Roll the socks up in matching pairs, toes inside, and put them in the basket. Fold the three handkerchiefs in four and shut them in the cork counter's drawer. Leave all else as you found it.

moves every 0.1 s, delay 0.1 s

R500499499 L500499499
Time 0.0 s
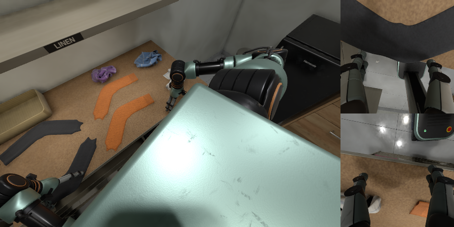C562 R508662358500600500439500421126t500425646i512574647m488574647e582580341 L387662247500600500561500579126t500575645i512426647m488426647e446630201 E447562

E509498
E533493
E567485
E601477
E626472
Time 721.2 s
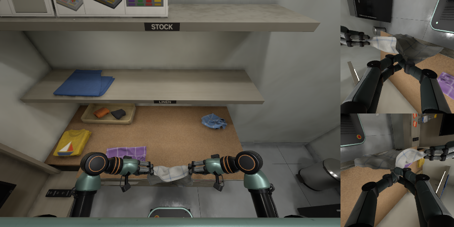C550 R522650296429570508431428508000t500493645i512501645m488504646e573629215 L478650296571570510431572491000t500512643i512503644m488505644e430630214 E500550

hold
hold
hold
hold
hold
hold
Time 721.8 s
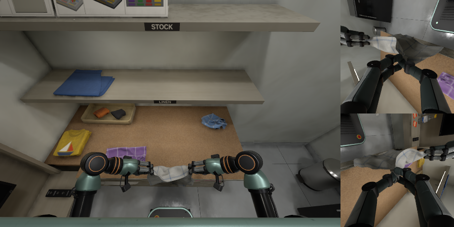C550 R522650296429570508431428508000t500493645i512501645m488504646e573629215 L478650296571570510431572491000t500512643i512503644m488505644e430630214 E500550

hold
hold
hold
hold
R500502499 L500502499
R500508499e500509500 L500508499e500509500
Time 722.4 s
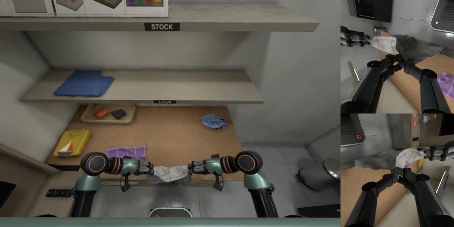C550 R522650296429570508431428508000t500493645i512501645m488504646e573629215 L478650296571570510431572491000t500512643i512503644m488505644e430630214 E500550

R500516499e500518501 L500516499e500518501
R500522500e500523500 L500522500e500523500
R500527500e498522499 L500527500e501522499
R500525500e499521499 L500525500e501521499
R500521499e500521499 L500521499e500521499
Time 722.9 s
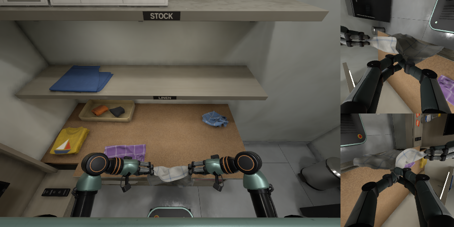C550 R522651296429570508431428508000t500493645i512501645m488504646e572628215 L478651296571570509431572491000t500512643i512503644m488505644e430629214 E500550

R500520499e500521500 L500519499e500521500
R500521499e499521500 L500520499e500521500
R500520499e500521500 L500520499e500521500
R500520499e500521500 L500521499e500521500
R500518499e501521500 L500519499e499521500
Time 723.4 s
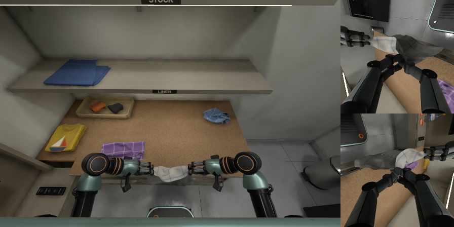C550 R522651296429570508431428508000t500493645i512501645m488504646e572628214 L478651296571569510431572491000t500512643i512503644m488505644e431628214 E500550

R500514499e502521502 L500514499e498521502
Re502514502 Le499514502
L500500500
R500499500
hold
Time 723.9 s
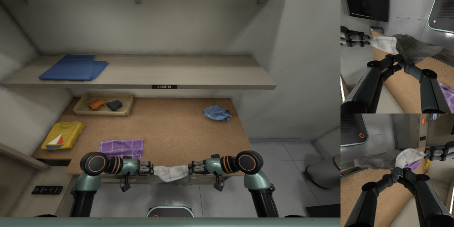C550 R522649296429570508431428508000t500493645i512501645m488504646e573629215 L478649296571570510431572491000t500512643i512503644m488505644e430630214 E500550

hold
hold
R500506503500500499500 L499506504500500501500
R500511508500500498500 L499512508500500502500
R500514511500500497500 L499515511499500503500
